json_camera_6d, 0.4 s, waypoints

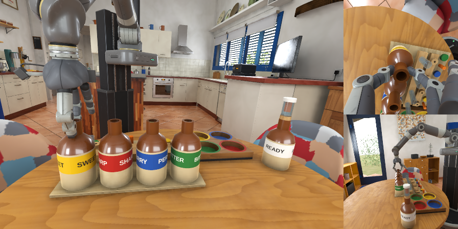R -270 31 453, -7 95 30, -30 -31 90, 29, tips 0 -27 175, 30 119 162, 0 25 177, -30 119 162. Camera 348, 5 -96 -26
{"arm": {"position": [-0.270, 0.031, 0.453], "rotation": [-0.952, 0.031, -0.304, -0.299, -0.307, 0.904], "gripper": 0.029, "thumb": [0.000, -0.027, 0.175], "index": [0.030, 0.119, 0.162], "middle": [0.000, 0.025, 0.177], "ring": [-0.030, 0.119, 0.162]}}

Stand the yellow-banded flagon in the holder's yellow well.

{"arm": {"position": [-0.270, 0.031, 0.453], "rotation": [-0.954, 0.029, -0.298, -0.292, -0.308, 0.905], "gripper": 0.014, "thumb": [0.000, 0.013, 0.153], "index": [0.030, 0.106, 0.170], "middle": [0.000, -0.033, 0.139], "ring": [-0.030, 0.106, 0.170]}}
